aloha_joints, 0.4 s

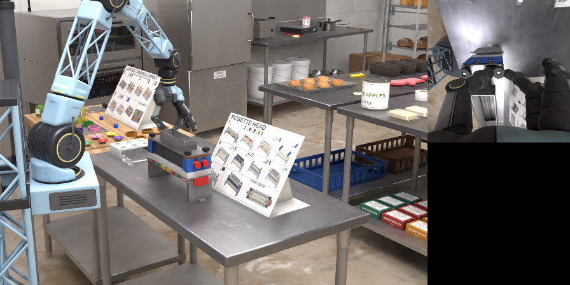R joints -32 22 12 109 -6 50 36, 507 406 199, 0 0 -100, 98 20 0, 19, tips 0 -22 175, 30 97 176, 0 20 178, -30 96 176. Torso joints 531. Base. Camera 20 -1886 841, 27 92 -29, 96 -28 0
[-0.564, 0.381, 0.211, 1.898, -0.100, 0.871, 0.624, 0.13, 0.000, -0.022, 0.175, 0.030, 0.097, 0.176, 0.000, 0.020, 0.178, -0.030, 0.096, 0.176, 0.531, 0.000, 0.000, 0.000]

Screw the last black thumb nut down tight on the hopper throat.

[-0.563, 0.372, 0.211, 1.891, -0.096, 0.887, 0.628, 0.15, 0.000, -0.024, 0.175, 0.030, 0.097, 0.176, 0.000, 0.021, 0.178, -0.030, 0.097, 0.175, 0.531, 0.000, 0.000, 0.000]
